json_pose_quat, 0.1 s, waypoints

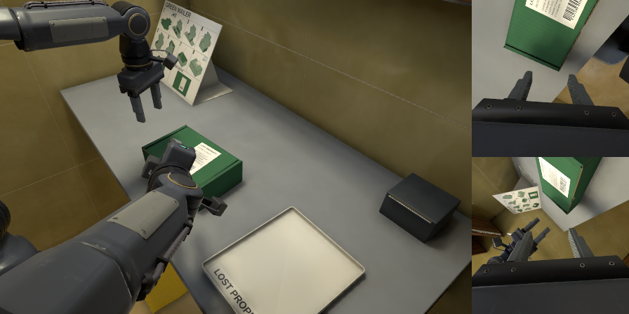R 402 28 209, 48 78 -39, -64 0 -77, 60. L 495 246 187, 0 0 -100, -94 -34 0, 60. Base. Camera 155 -412 623, 54 54 -65, 70 -71 -1
{"right": {"position": [0.402, 0.028, 0.209], "rotation": [0.551, -0.706, 0.446, 0.009], "gripper": 0.060}, "left": {"position": [0.495, 0.246, 0.187], "rotation": [0.001, 0.817, -0.576, 0.001], "gripper": 0.060}, "base": [0.000, 0.000, 0.000]}

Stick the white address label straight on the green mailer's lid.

{"right": {"position": [0.401, 0.027, 0.209], "rotation": [0.552, -0.705, 0.444, 0.010]}, "left": {"rotation": [0.001, 0.817, -0.577, 0.001]}}
